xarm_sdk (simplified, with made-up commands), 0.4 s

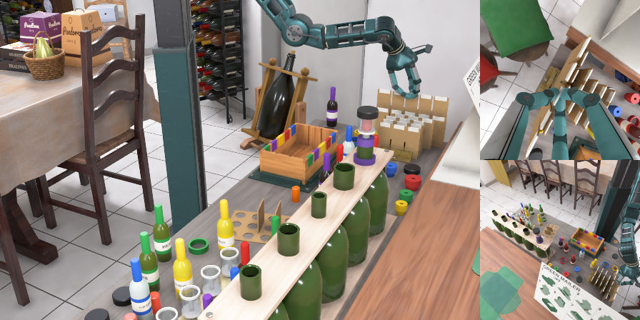R 649 -107 161, 33 -18 -93, -48 -88 0, 0, tips 0 -10 152, 7 4 152, -7 4 152. Base. Camera 181 -1754 751, -5 89 -44, 100 4 -4
arm.set_servo_cartesian([649.1, -107.3, 160.8, -179.9, -22.2, -28.8])
arm.set_gripper_position(2)
arm.move_thumb(0.0, -10.3, 152.5)
arm.move_index(6.6, 3.8, 152.0)
arm.move_middle(-6.5, 3.8, 151.9)
base.move(0.0, 0.0, 0.0)

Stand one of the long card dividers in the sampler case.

arm.set_servo_cartesian([623.3, -117.1, 248.5, -179.8, -22.2, -31.7])
arm.set_gripper_position(20)
arm.move_thumb(0.0, 5.8, 143.9)
arm.move_index(-9.3, -7.1, 140.1)
arm.move_middle(9.5, -7.2, 140.8)
